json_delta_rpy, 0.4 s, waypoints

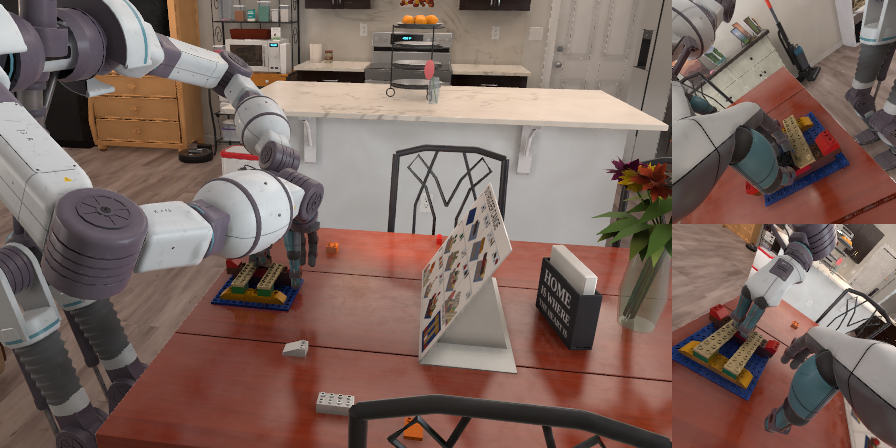R 517 151 881, 0 1 -100, -10 99 1, 90, tips 22 1 154, 33 112 155, 9 112 155. L 381 248 853, 1 0 -100, -12 99 0, 26, tips 22 -34 153, 34 -80 155, 10 -80 154. Base. Camera 906 -961 1452, -25 90 -36, 96 27 1

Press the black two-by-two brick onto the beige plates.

{"right": {"position": {"x": 65.1, "y": -118.8, "z": 0.0}, "rotation": {"roll": -0.5, "pitch": 0.3, "yaw": 0.5}, "grip": 0.53, "thumb": {"thumb_x": 0.0, "thumb_y": 16.1, "thumb_z": -0.6}, "index": {"index_x": 0.0, "index_y": -13.6, "index_z": 0.0}, "middle": {"middle_x": 0.0, "middle_y": -12.1, "middle_z": 0.0}}, "left": {"position": {"x": 1.6, "y": -2.8, "z": -7.8}, "rotation": {"roll": 0.5, "pitch": 0.4, "yaw": 0.0}, "grip": 0.09, "thumb": {"thumb_x": 2.9, "thumb_y": -26.0, "thumb_z": -8.0}, "index": {"index_x": -2.0, "index_y": 14.3, "index_z": -4.5}, "middle": {"middle_x": -1.2, "middle_y": 13.2, "middle_z": -5.6}}, "base": {"forward": -0.1, "left": -0.2, "turn_left": 0.0}}
